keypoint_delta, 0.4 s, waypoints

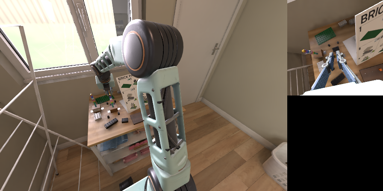R -252 412 572, -17 88 45, 93 0 36, 12. Base. Camera 596, 0 60 80, 100 0 0

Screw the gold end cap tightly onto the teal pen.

R500501500488500495513500504 B500500500
